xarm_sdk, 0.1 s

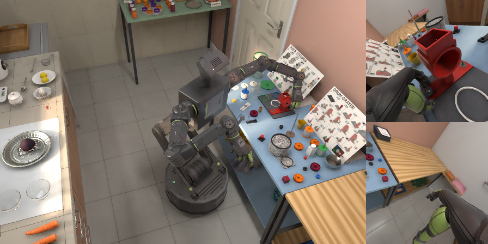R 450 -197 301, 0 0 -100, 100 0 0, 96, tips 15 -12 123, 24 105 124, 6 106 125, -10 40 66, -21 39 60. L 326 615 36, -12 -15 -98, -76 65 0, 36, tips 15 -21 124, 23 -72 125, 6 -73 125, -10 -40 64, -21 -39 59. Base. Camera 907 -1100 1569, -48 50 -72, 72 70 0
right.set_servo_cartesian([449.9, -197.5, 301.5, -179.9, 0.1, 90.0])
right.set_gripper_position(850)
right.move_thumb(15.1, -12.3, 123.0)
right.move_index(24.0, 105.3, 124.4)
right.move_middle(6.1, 106.3, 125.3)
right.move_ring(-10.1, 40.1, 66.3)
right.move_little(-21.0, 39.4, 59.8)
left.set_servo_cartesian([326.0, 615.3, 36.3, -179.7, -10.9, -130.3])
left.set_gripper_position(321)
left.move_thumb(15.2, -21.3, 123.9)
left.move_index(23.5, -72.4, 125.2)
left.move_middle(6.1, -72.7, 125.4)
left.move_ring(-10.0, -40.0, 63.6)
left.move_little(-21.2, -38.6, 59.2)
base.move(0.0, 0.0, 0.0)

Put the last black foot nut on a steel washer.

right.set_servo_cartesian([449.8, -197.3, 301.6, -179.9, 0.0, 90.0])
right.move_thumb(14.9, -12.0, 123.1)
right.move_index(23.6, 105.5, 124.3)
right.move_middle(5.4, 106.3, 125.3)
right.move_ring(-9.5, 40.1, 65.7)
right.move_little(-20.6, 39.2, 60.3)
left.set_servo_cartesian([328.9, 615.6, 63.7, -179.7, -10.9, -130.3])
left.set_gripper_position(318)
left.move_thumb(14.8, -21.6, 123.9)
left.move_index(23.6, -73.0, 125.1)
left.move_middle(6.2, -72.8, 125.5)
left.move_ring(-10.0, -40.0, 65.0)
left.move_little(-20.9, -38.7, 59.7)
base.move(-0.1, -0.2, 0.0)
